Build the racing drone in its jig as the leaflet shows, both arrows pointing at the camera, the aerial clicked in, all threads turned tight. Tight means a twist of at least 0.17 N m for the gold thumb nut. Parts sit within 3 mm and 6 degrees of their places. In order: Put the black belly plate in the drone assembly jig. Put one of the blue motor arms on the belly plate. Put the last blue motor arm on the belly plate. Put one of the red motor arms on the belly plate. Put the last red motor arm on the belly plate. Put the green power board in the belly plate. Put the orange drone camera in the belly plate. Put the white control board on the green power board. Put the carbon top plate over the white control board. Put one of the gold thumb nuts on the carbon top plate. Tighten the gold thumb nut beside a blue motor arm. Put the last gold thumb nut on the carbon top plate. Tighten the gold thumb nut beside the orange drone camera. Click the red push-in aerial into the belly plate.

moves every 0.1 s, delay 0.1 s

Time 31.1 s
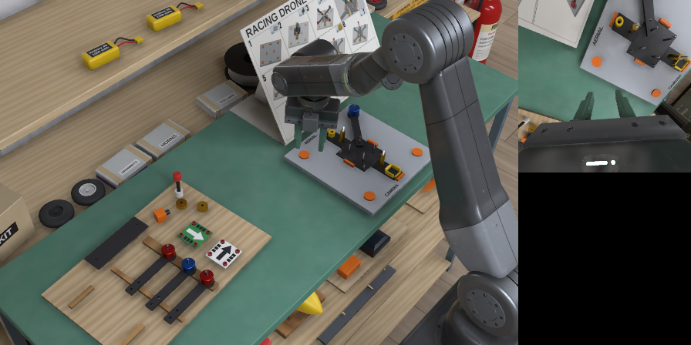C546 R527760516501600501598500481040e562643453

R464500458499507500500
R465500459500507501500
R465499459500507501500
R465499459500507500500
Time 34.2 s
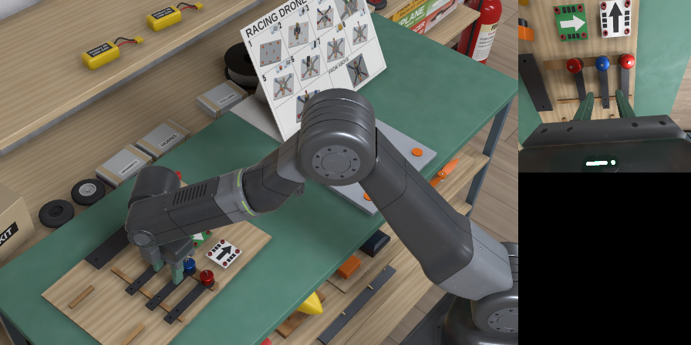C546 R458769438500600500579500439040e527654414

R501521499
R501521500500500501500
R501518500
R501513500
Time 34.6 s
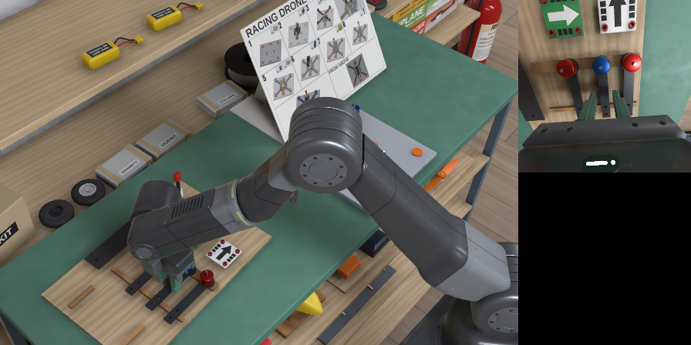C546 R458778438500600500579500439029e523658414

R501507500
R501502500
hold
R501499500500500500471
hold
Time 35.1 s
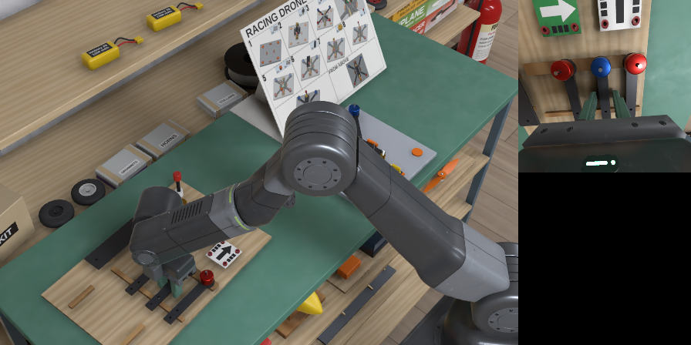C546 R457781438500600500579500439029e522660414

hold
hold
hold
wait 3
R502486500
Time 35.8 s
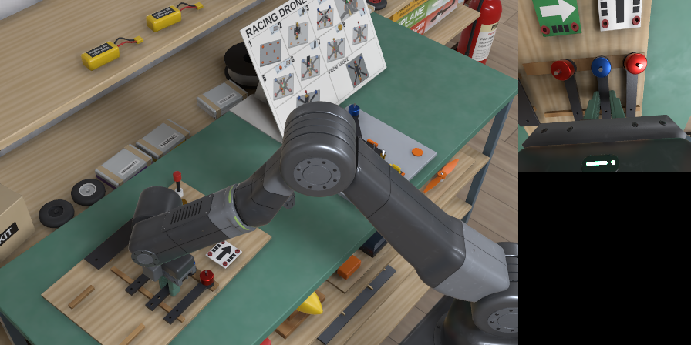C546 R457781438500600500579500439017e521660414

R503472501500499501500
R507461506500493501500
R513458514500485500500
R524465527500477499500
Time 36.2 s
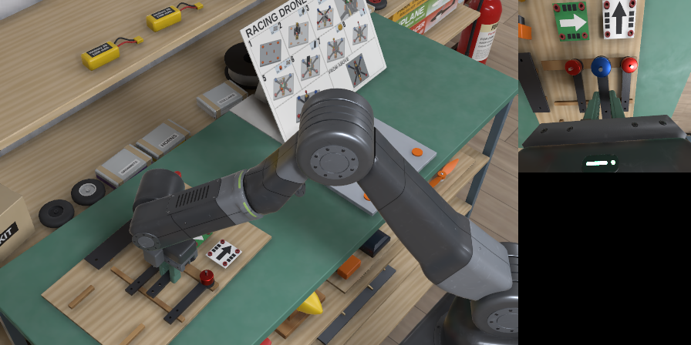C546 R459769440499600500583501445017e527654414

R534477537500473499500
R539488543500471500500
R540494544500470500500
R540498545500470499500
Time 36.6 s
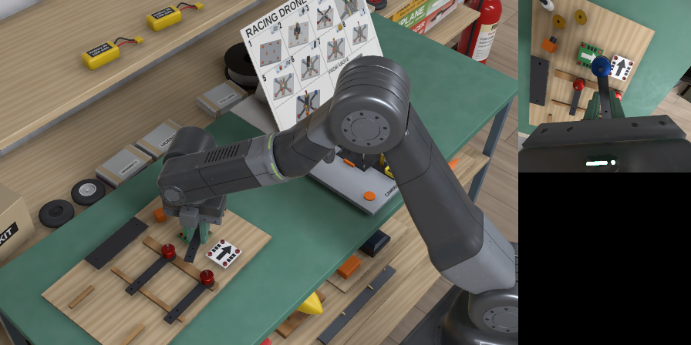C546 R473760456499600499598501483017e538646421

R540499545501471499500
R541499545501471500500
R541499544500470500500
R540499544500470500500
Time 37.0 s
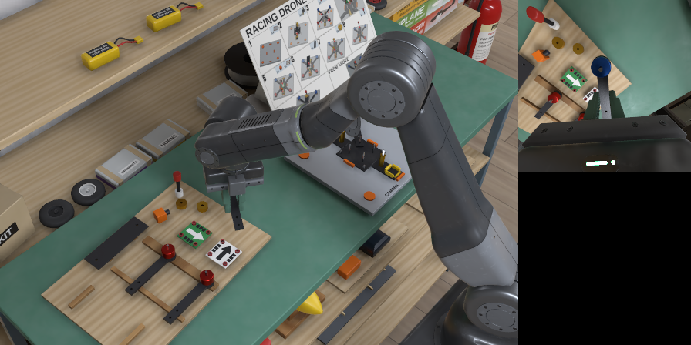C546 R491760475500600499596501527017e546642430

R540499545501470500500
R540499545501470500500
R540499544501471500500
R540500544501471499500
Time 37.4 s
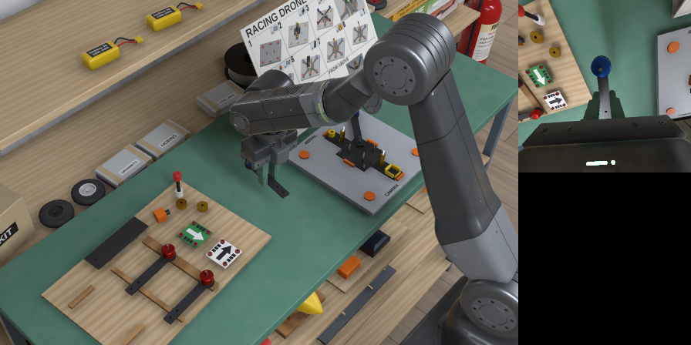C546 R508760495499600499575501566017e553641440

R540499544501470499500
R539499544501470500500
R539500544501470500500
R539502543500471500500
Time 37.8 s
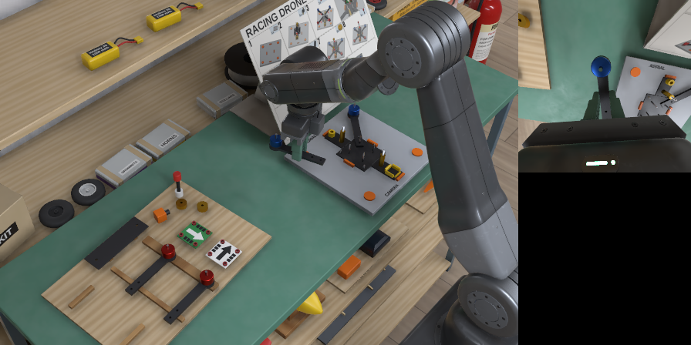C546 R525760514500600500539500592017e560642450

R537505541500473500500
R531511534501477500500
R524517525501482499500
R513519514501490499500
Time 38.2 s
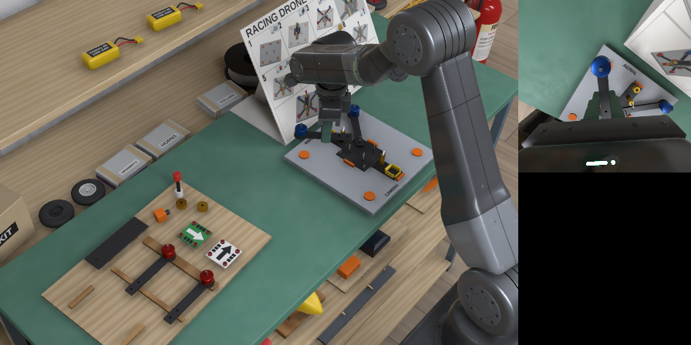C546 R540764530500600499503501600017e565646462

R504519504501496500500
R500512499
hold
hold
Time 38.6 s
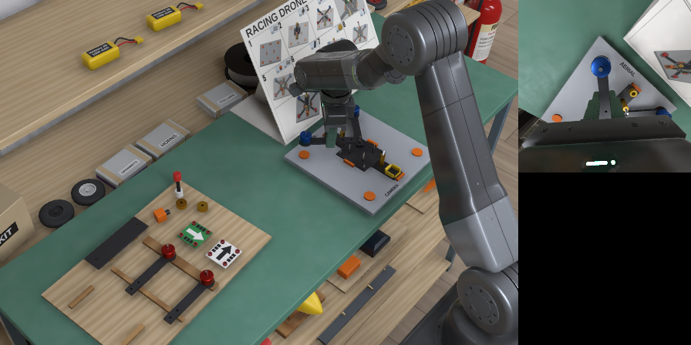C546 R542771533500600500496500600017e564650467

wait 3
R500499498
hold
R500499498
hold
hold
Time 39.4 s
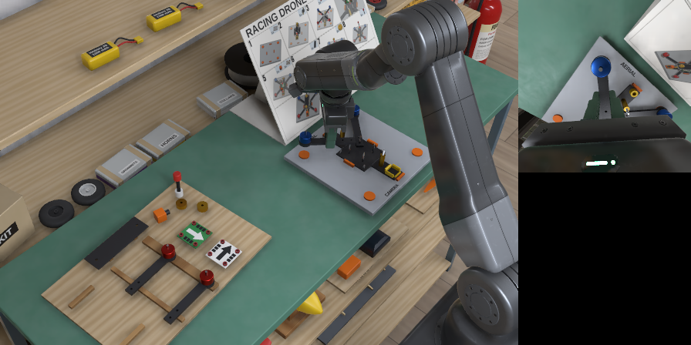C546 R542771532500600500496500600017e564650467

R500500499
R500501499
R500503500500500501500
R500504500
R500504499
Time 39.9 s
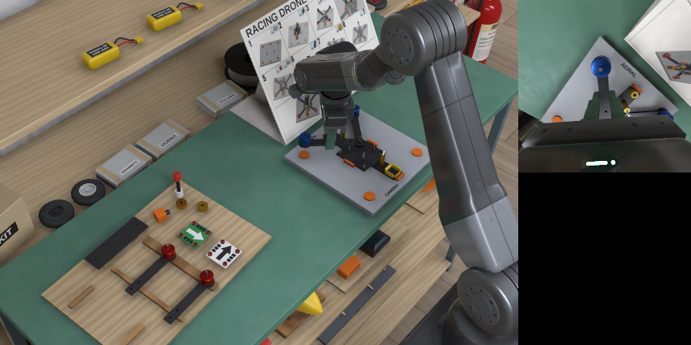C546 R542772533499600500496500600017e564651467

R500504499
R501504499
R501504499
R500505499
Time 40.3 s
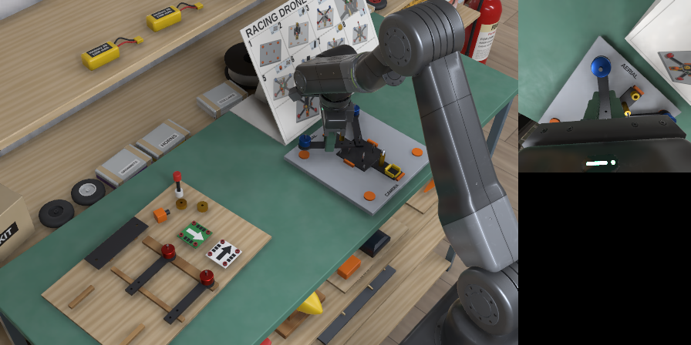C546 R542774533499600500496500600017e563652468

R500504499
R500504499
R500504499
R500504499
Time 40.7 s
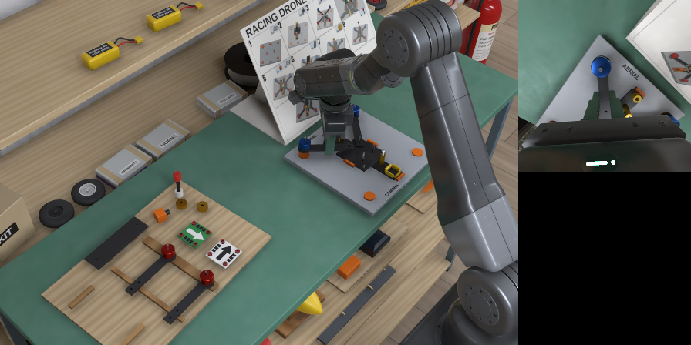C546 R542777533499600500496500600017e563653469

R501504499
R501504499
R500504499
R500504499
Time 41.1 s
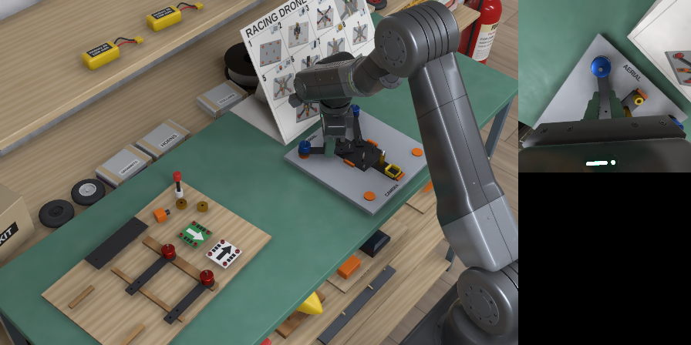C546 R542779533499600500496500600017e562654470

R500504499
R500503499
R500502499
hold
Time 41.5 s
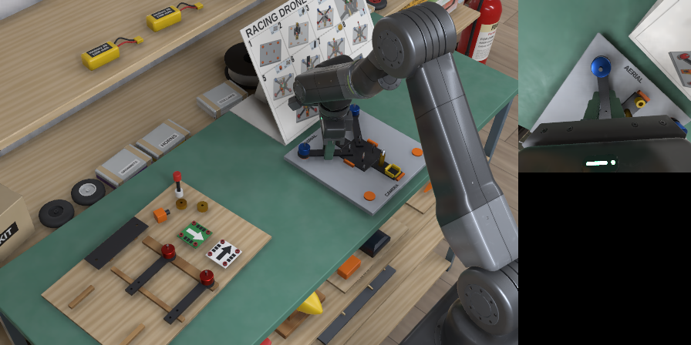C546 R542781533500600500496500600017e562655471

hold
R500500499500500500510
hold
hold
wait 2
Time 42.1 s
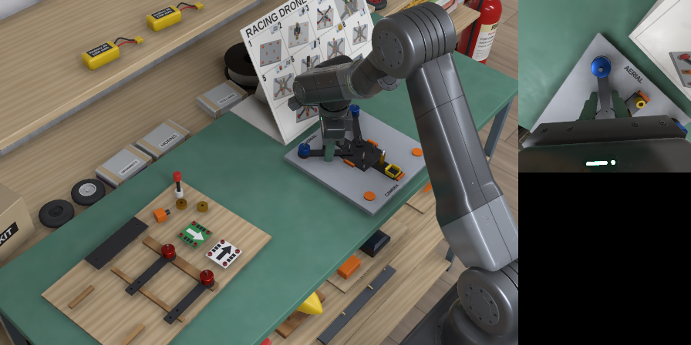C546 R542781533500600500496500600027e561655471

R501499499
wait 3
R500486499
R500472498
R498460496500499501500
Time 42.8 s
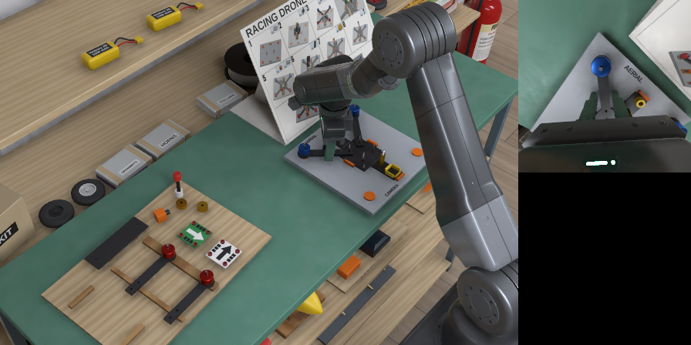C546 R542779533500600500496500600027e562654470

R495457491500498500504
R485466478500495500500
R475481464500492500507
R470491458500490500500
